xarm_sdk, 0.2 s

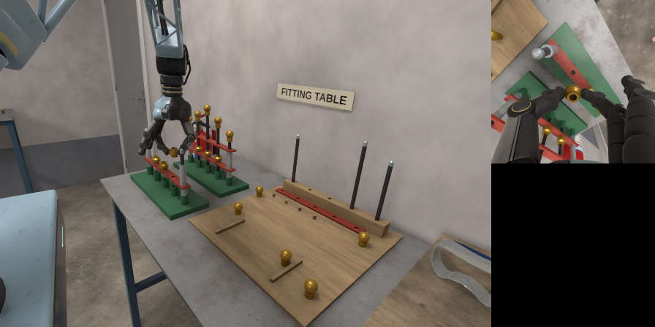R 481 574 184, -3 3 -100, -82 57 4, 26, tips 0 -26 175, 30 95 177, 0 23 178, -30 95 176. Camera 219 -256 466, 52 78 -36, 84 -54 4
arm.set_servo_cartesian([480.8, 574.2, 183.8, 177.7, 0.2, -124.8])
arm.set_gripper_position(145)
arm.move_thumb(0.0, -26.3, 175.3)
arm.move_index(30.3, 95.0, 176.7)
arm.move_middle(0.0, 23.0, 177.6)
arm.move_ring(-30.3, 94.8, 176.1)

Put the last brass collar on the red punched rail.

arm.set_servo_cartesian([477.1, 576.3, 141.5, 177.4, 0.4, -124.7])
arm.set_gripper_position(62)
arm.move_thumb(0.0, -16.5, 172.6)
arm.move_index(30.3, 94.9, 176.7)
arm.move_middle(0.0, 7.0, 172.0)
arm.move_ring(-30.3, 94.4, 176.3)
